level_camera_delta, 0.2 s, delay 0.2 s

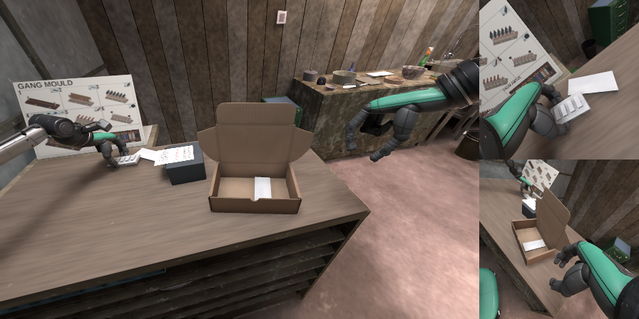R 252 215 294, -21 97 -15, -60 -1 80, 30, tips 15 24 124, 24 69 125, 6 69 125, -10 40 66, -21 39 60. L -432 392 492, 10 99 2, 11 1 -99, 45, tips 15 -17 124, 24 -77 126, 7 -77 125, -10 -43 56, -22 -41 51. Base. Head 6 32. Camera 424, -1 63 78, 100 1 0

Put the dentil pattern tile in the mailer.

R500500500500500500501t500501500i500500500r500500500l500500500 L500500500500500500510t500505500i500495500m500496500r500501502l500501501 B500500500 E500500
